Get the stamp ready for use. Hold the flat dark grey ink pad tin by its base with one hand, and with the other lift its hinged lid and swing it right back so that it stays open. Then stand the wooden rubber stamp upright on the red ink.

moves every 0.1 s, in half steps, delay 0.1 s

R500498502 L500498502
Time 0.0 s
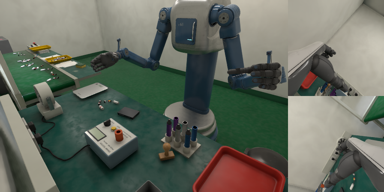C529 R430581518514493401402512485136t521485675i530648677m506649678r482650673l460647646e515636658 L599567410400495496495540592136t521515675i530352677m506351678r482350673l460353646e671636535

Ri499500500m500497500
Ri497500500m500473498r500485502l500497502
Ri494500500m501438479r501441491l502469509
Ri493500499m502423446r502416458l509424494
Rm503445439r503430424l510414454
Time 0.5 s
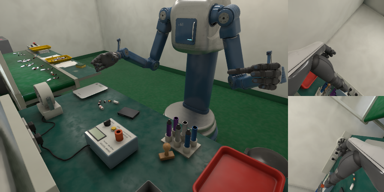C529 R430581518514493401402512485110t521484675i524647677m507585654r483589661l464609655e515636658 L599568410400495496495540592136t521515675i530352677m506351678r482350673l460353646e671636535

Rm502477457r501468434l506445436
Rr501494466l501486451
Rm500498491r501500492l501501482
Rm500500493r501500497l501500496
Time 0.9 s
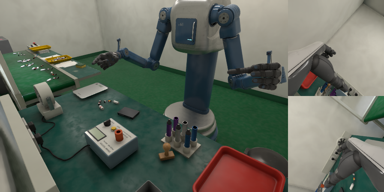C529 R430581518514494401402512485097t521484675i522643678m509561609r486557596l469555590e515636658 L599568410400495496495540592136t521515675i530352677m506351678r482350673l460353646e671636535

Rm500500495l501500497 Li499500500m500502500
Rl501500497 Li497500500m500527498r500515502l500503502
Rl501500497 Li494500500m501563479r501559491l502531509
Rl501500498 Li493500499m502577446r502584458l509576494
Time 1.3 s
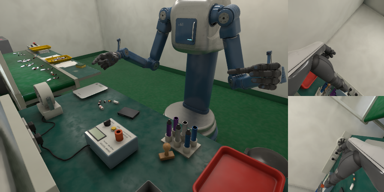C529 R430581518514494401402512485097t521484675i522643678m509562605r486557594l470554587e515636658 L599568410400495496495540592118t521516675i525352677m506400666r483392670l462374654e671636535

Lm503555439r503571425l510586454
Rl500501499 Lm502523457r502532435l506555436
Rl500501499 Lm501505484l501514451
Lm500502491l501499482
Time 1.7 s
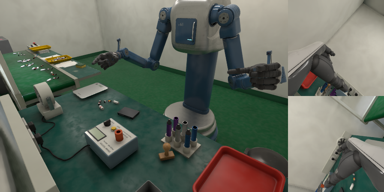C529 R430581518514494401402512485097t521484675i522643678m509562605r486557594l470555585e515636658 L599568410400496496495540592097t521516675i522357678m509438612r485443597l469446593e671636535

Ri500501500 Li500499500m500500493r501500497l501498491
R506500498500502508500t500503501 L488498506494500496500t500497501
R512504492502504522500i500498500l500500499 L466500509486500488500i500502500r500500498
R522508482507508540500t500512503i500488503m500500497r500501497l500500497 L438502513478500478500t500488503i500512503m500500496r500499496l500500497
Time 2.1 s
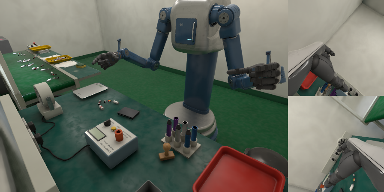C529 R431582517514495401401506486095t522486676i522643678m509562605r486557594l470555585e516636658 L596568411400499496496544590095t522514676i522357678m509438605r486443594l470444585e670636535

R527514473511510554500t500501501i500501500m501500500r500501500l501500500 L414506518469502471500t500499501i500499500m501500500r500499500l500501500
R535518467513510564500t499500500m500500501r500500501l501500501 L396510522465504465500t499500500m500500501r500500501l500500501
R539522463514508572500t500496499 L385516525461508461500t500504499
R543524459516506576500t500499500 L379516527461510461500t500501500
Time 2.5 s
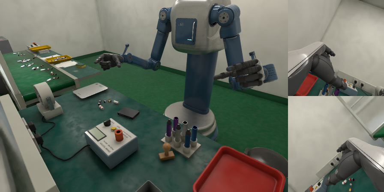C529 R438587509505510401410457491092t521489676i522642678m509562606r486557594l470555585e517636659 L573572414403525497515565575092t521511676i522358678m509438605r486443594l469444585e669635527

R543528457520504576500 L377518527461512461500
R543528457522500574500 L377520529461514461500
R543530457524496573500 L377524529463518461500e484476416
R543534455524492571500 L377526529465520461500e474472409
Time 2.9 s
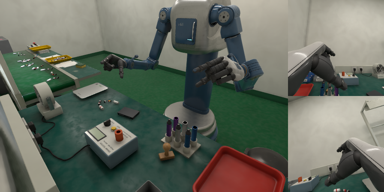C529 R445593501495524403439422484092t521489677i522642678m509562606r486557594l470555585e510634662 L550578418412547498538573556092t521511677i522358678m509438605r486443594l469444585e668631512

R543534455526488571500 L377528529467522461500
R543534455530486571500 L379530531467524461500
R541534455532484569500 L379530531469526463500
R539534455531482565500 L385530531471528465500e434454403
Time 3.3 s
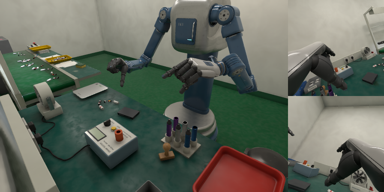C529 R454602491486537408486407465092t521489677i522642678m509562606r486557594l470555585e492625664 L526586424428570498566568531092t521511677i522358678m509438605r486443594l469444585e661623491

R535532459531480559500 L393530530475528467500e424454414
R531528465531480553500 L405528528479526468500e422456426
R525522471527482543500 L421524526483524472500
R524518477525482535500 L434520521485522476500
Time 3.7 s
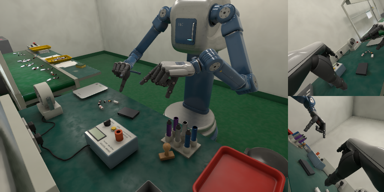C529 R460609483478547415526419448092t521489677i522642678m509562606r486557594l470555585e469609661 L506594428447585499584553507092t521511677i522357678m509438605r486443594l469444585e646614475

R522518478523484532500 L440520521488520480500
R518516480523484532500 L442520519490520480500e423474474
R516516480523484528500 L446522519492520480500e412484488
R514512482523484526500 L448518519492520482500e410486494
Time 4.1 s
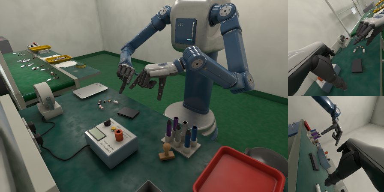C529 R464613479474554420549436441092t521489677i522642678m509562606r486557594l470555585e453591655 L495599432460592500591540491092t521511677i522357678m509438605r486443594l469444585e632608468

R514514482523484526500e431394446 L450520521492520482500e420480490
R516512482521484526500e441396441 L452518519492518482500
R518512482523484524500e445392433 L456518519494518482500
R516508480522484522500e450388429 L460518519496520482500
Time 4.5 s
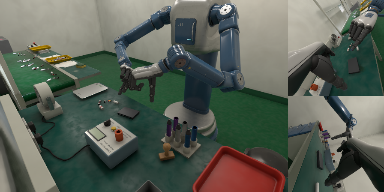C529 R467618474471560425567457440092t521489677i522642678m509562606r486557594l470555585e442572645 L484605436475597500593525474092t521511677i522357678m509438605r486443594l469444585e617603465

R514512482522486520500e458388425 L462520519496520482500
R514510482520486522500e466386421 L462520519496520482500
R516512484520484522500e474386415 L462522521496520480500
R518510482522482522500e482380404 L462522523498520480500
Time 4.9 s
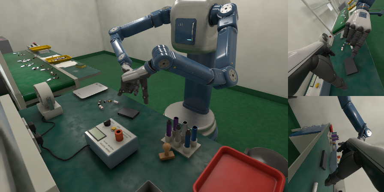C529 R470621471468564430579477443092t521489677i522642678m509562606r486557594l470555585e435553631 L476610439489599500591510460092t521511677i522357678m509438605r486443594l469444585e604595463

R514512480524484521500e490370398 L464524523498522480500
R514512478524484521500e502372390 L466524523498520482500
R515516476520488518500 L467528527498512490500
R517520472514492512500 L471532531
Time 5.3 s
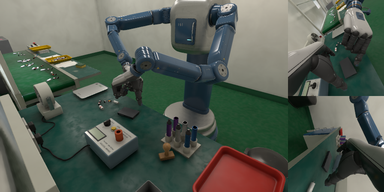C529 R472625466464568436586497449092t521489677i522642678m509562606r486557594l470555585e435533614 L470617444500600501586500449092t521511677i522357678m509438605r486443594l469444585e591588463

R519522476 L479530528
R516516480504498500500 L488520520
R510510490 L496510512500500502500
hold
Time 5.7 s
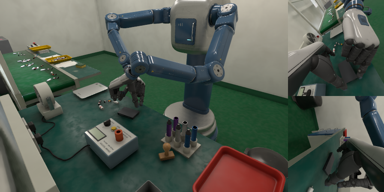C529 R474628462465569437587499450092t521489677i522642678m509562606r486557594l470555585e437530605 L467621447500600501586501450092t521511677i522357678m509438605r486443594l469444585e589590466

hold
R502496502
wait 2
R502496502 L502496502
hold
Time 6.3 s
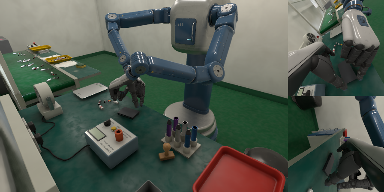C529 R474628462465569437587499450092t521489677i522642678m509562606r486557594l470555585e437530605 L467621448499600501586501450092t521511677i522357678m509438605r486443594l469444585e590591466

hold
L502496502
R502498502
hold
R502502498 L504504500
R500510488 L506514502
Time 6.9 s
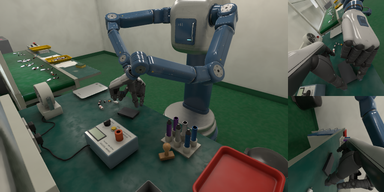C529 R474628462465569437587499450092t521489677i522642678m509562606r486557594l470555585e437530605 L467621448499600501586501450092t521511677i522357678m509438605r486443594l469444585e590591466

R500522478 L510526502
R499534474 L512536502
R500540480 L514538502
R500538490 L510534502
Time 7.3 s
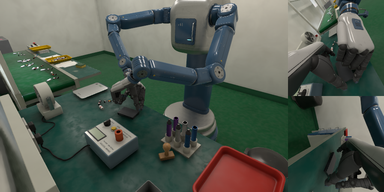C529 R473635457465570437587499450092t521489677i522642678m509562606r486557594l470555585e440534600 L469628448499600501586501450092t521511677i522357678m509438605r486443594l469444585e592594467

R500528496 L506526502
R500522502 L504518502
R500512502 L502510504
hold
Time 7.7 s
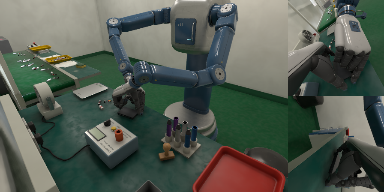C529 R473639457464569437587499450092t519488676i522643678m509562606r486557594l470555585e440539599 L470632448499600501586501450092t521511677i522357678m509438605r486443594l469444585e593596468

Ri500502499
Rt503501500
Rt504501500 L502498500
R498502502t503504501i500501500 L502502502t500499500i499500500
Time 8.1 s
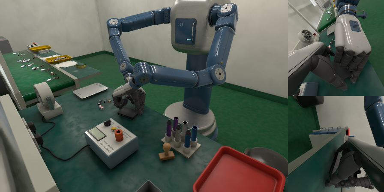C529 R474639457464569437587500450092t519487676i521641678m509562606r486557594l470555585e440539599 L470633448499600501586501450092t521511677i522357678m509438605r486443594l469444585e593596468

R498494502t503508501i500497500 L504510504m500500499r500500499l501500499
R500492502t502511501i500494500 L504518506m501500500r500500499l501500500
Rt502513500i500490499 L504522506m500500501r500499500
Rt501512500i500503499 L504522506m500500501r500500501
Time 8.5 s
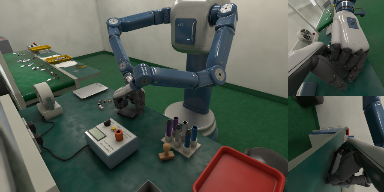C529 R473638457465569437587499450079t520497676i522634679m509562606r486557594l470555585e440538599 L470636448499600501586501450091t521510677i521358678m509438605r486443593l470444585e594597469

Rt501502501i500501500m500500499r500500499l500500499 L504518506
Rt501502500i500498500m500500498 L502514504
Rt501501500r500500498l500500498 L502512504
Rm500500498 L502510502t500499500i500499500
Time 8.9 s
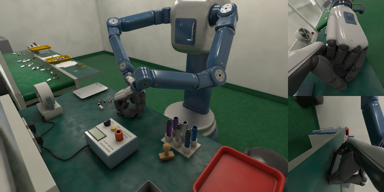C529 R473638457465569437587499450074t520502676i522632678m509562604r486557592l470555583e440538599 L471639449499600500586501450092t521511676i521358678m509438606r486443594l470444585e595598470

Rr500501499
Rt501502500i500499500
Li501498500
Ri500498500 Lt501497501i501497499
L504504502t500494501i500502500
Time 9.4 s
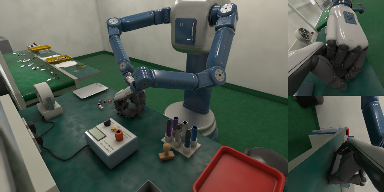C529 R473638457465569437587499450073t520502676i522632678m509562603r486558592l470555583e440538599 L471639449500600500586500450092t521511676i521357678m509438606r486443594l470444585e594598470

L504494502t500491500i500506500
L502490502t500488500i500510500
Lt500487500i500511500
Lt500494500i500510500
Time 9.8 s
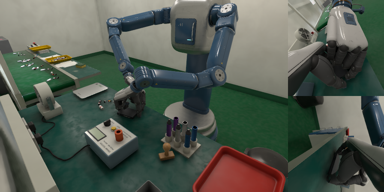C529 R473638457465569437587499450073t520502676i522631678m509562603r486558592l470555583e440538599 L471638449499600500586501450078t521500676i521365678m509438606r486443594l470444585e595598470

L502496502t500495500i500499500
Lt500494500i500506501m500500499r500500499l500500499
Rt501502501r500500499 Lt501485501i501515502m500500496r500500496l500500496
Lt501479500i501526501m500501495l501500496
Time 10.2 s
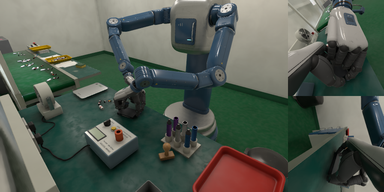C529 R473638457465569437587499450073t520502676i521632678m509562603r486558592l470555583e440538599 L471638449499600501586501450070t521494676i521368678m509438604r486443593l470444584e595598470

Lt501477500i502527501m500500495r500500496l501499496
Rt501502500 Lm500500495r500500496l501499496
Lm500500495r500500496
Lm500500496r500499496l500499497
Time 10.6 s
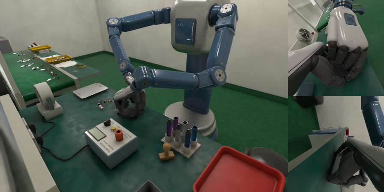C529 R473638457465569437587499450073t520503677i521632678m509562603r486557591l470555583e440538599 L471638449499600501586501450069t521494677i522369678m509438598r486443587l470443578e595598470

Lm500500496r500499496l500499497
Lm500500496r500499496l500499497
Lm500500496r499499496l500499497
L502496500504500498500m500499496r499499497l500499497
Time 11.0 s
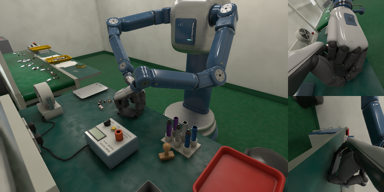C529 R473638457465569437587499450073t520503677i521632678m509562603r486557591l470555583e440538599 L471638449499600501586501450069t521494677i522369678m509438592r486442582l469442574e595598470

L500494498512500492500
L498494494520500488500m500498498r500498498l500499498
L496492492524500485500
L498492492524500485500
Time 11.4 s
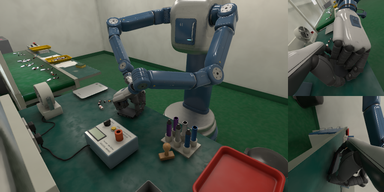C529 R473638457465569437587499450073t520503677i521632678m509562603r486557591l470555583e440538599 L470638449506599513586501450070t521494677i522369678m509436589r486440580l469440572e588594469

L496488492524500485500t501476499i501525500r499498499
L498490494518500488500
L500492500510500494500
R502498502500498500500
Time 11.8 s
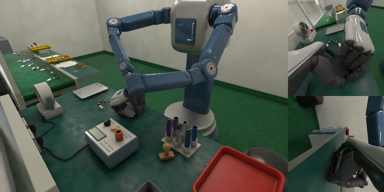C529 R473638457465569437587499450072t520503677i521632678m509562603r486557591l470555583e440538599 L470636448514595526587501450070t522494677i521369678m509436589r485439579l469440572e580587469

hold
L502498500
hold
hold
R498502498t501505501i500494501m500500499l501500499 Lt501480500i501521501
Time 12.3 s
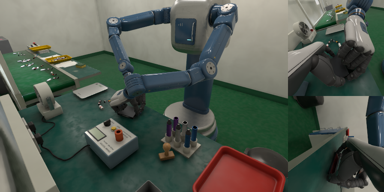C529 R473638457465569437587499451072t520503677i521632678m509562603r486557591l470555583e440537599 L470636448514596526587501450070t522494677i521369678m509436589r485439579l469440572e580587469

R498504494t501509501i500490501m500500496r500501497l501501497 L502496500504500498500t501482500i501519501
R498504496t501512501i500488501m500500495r500500496l501501496 L500492496510500494500t501484501i501517501
Rt502512500i501488501m500500496r500500496 L496488492518500490500t501485501i501516501
Rm500500496r500501496l501501497 L494484492516500490500t501486501i501515501
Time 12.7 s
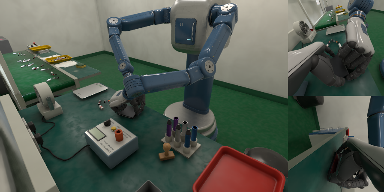C529 R473638456465569437587499451070t520505677i521630678m509562598r486558587l470556579e441537598 L470635447518592535587501450071t522495677i521369678m509436589r485439579l469440572e575582469

Rm500500496r500501496l500501497 L494480490510500492500t500487500i500514501
R498504500m500500496r499501496l500501497 L494478490
Rm501500496r499501496l500501497 L494476486500500500500i500513501
R500504500m501500496r499501496l500501497 L492480484t501487500
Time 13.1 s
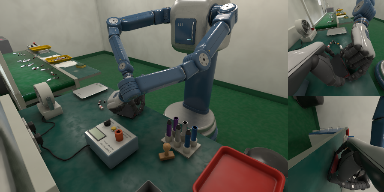C529 R473638456465569437587499451069t520505676i521630678m509562593r486559583l469558575e441537598 L468632445520590538587501450071t521495677i521369678m509436589r485439579l469440572e568573469

L492484486t501488500
Rm500502498r500502498l500501498 L496488492
hold
hold
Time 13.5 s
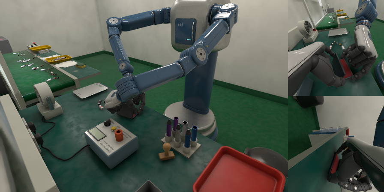C529 R473638456465569437587499451070t520505676i521630678m509564590r486561580l469559572e441537598 L467630442520590538587501450071t521495677i521369678m509436589r485439579l469440572e564567469

hold
hold
hold
L506496506
hold
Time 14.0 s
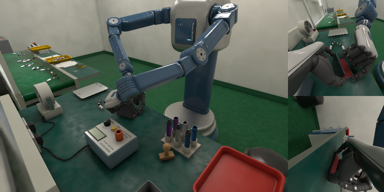C529 R473638456465569437587499451070t520505676i521630678m509564590r486561579l469559572e441537598 L467630443520591537587501450071t521495677i521369678m509436589r485439579l469440572e565568469

L506496506
hold
hold
Lt500491501i500509501
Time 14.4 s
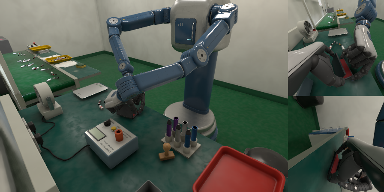C529 R473638456465569437587499451070t520505676i521630678m509564590r486561579l469559572e441537598 L467630443520591537587501450071t521495677i521369678m509436589r485439579l469440572e566569469

Lt500497500i500503500
Lt500501500i500499500
hold
Lt500501500i500499500
hold
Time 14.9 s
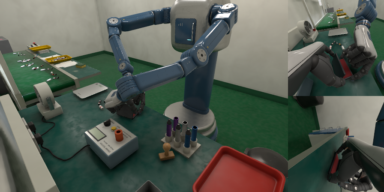C529 R473638456465569437587499451070t520505676i521630678m509564590r486561579l469559572e441537598 L467630443520591537587501450074t521497677i521367678m509436589r485439579l469440572e565568469

Lt500503500i500497500
Lt500508500i500493500m500501505r500502503l501502503
Lt500511500i500491500m500501508r500501505l500502505
Lt500511500i500492499m500501508r500503510l501503508
Li501497500m500500509r501502508l500501505
Lm500501508r500500505l500500504
